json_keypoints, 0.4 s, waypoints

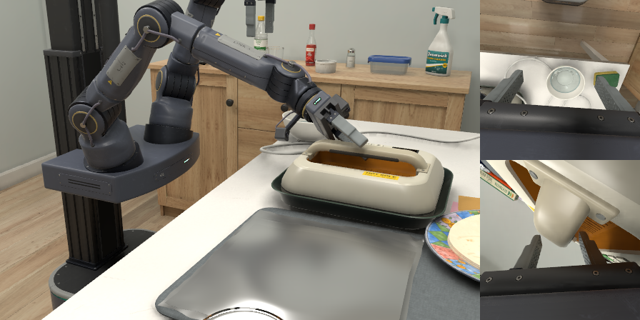R 780 -300 107, 83 -37 -42, 3 78 -62, 56. L 445 1 286, 0 0 -100, 0 100 0, 110. Camera 945 -1212 396, -39 86 -33, 91 42 0
{"right": {"points": [680.0, -255.7, 157.4, 778.5, -329.4, 130.6, 780.7, -269.7, 83.1]}, "left": {"points": [445.4, 0.9, 405.6, 445.3, 66.1, 285.7, 445.3, -63.9, 285.6]}}

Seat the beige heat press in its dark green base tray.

{"right": {"points": [619.1, -233.1, 196.2, 717.2, -307.2, 168.9, 719.4, -247.4, 121.5]}, "left": {"points": [445.9, 0.5, 405.7, 445.7, 65.8, 285.9, 445.6, -64.2, 285.6]}}
